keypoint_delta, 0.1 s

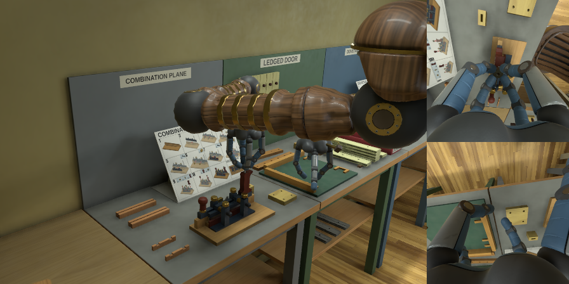R 387 614 1360, 0 100 0, -98 0 18, 30, tips 0 -25 179, 147 0 157, 0 25 179, -146 0 157. L 121 541 1292, 0 100 0, 99 0 12, 19, tips 0 19 179, 18 0 179, 0 -19 178, -20 0 179. Base. Camera 728, 0 33 94, 100 -1 0

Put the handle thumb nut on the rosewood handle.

R500500500496500501505500500t500500500i501500499m500500500r500500500 L501506501486500498514500502t500491495i486501492m500513493r514500493 B500500500
